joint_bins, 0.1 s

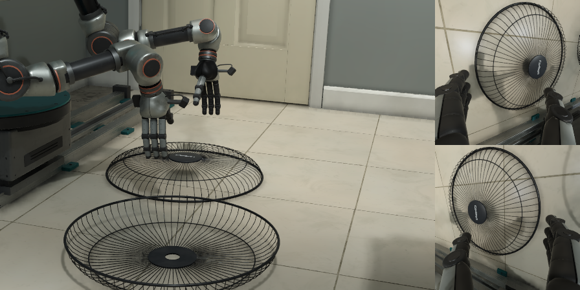R joints 15 -4 -46 89 21 -82 135, 477 85 171, 7 40 -91, 8 -92 -40, 126, tips 0 -75 145, 23 74 147, 0 74 147, -23 74 147. L joints 9 20 17 88 41 -104 76, 472 464 171, 8 -41 -91, -6 -91 40, 126, tips 0 76 145, 23 -74 147, 0 -74 147, -23 -74 147. Torso joints 187. Camera 1110 -1601 689, -26 92 -29, 96 28 4

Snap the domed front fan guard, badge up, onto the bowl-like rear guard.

128 128 128 128 128 128 128 255 128 128 128 128 128 128 128 128 128 128 128 128 128 128 128 128 128 128 128 255 128 128 128 128 128 128 128 128 128 128 128 128 121
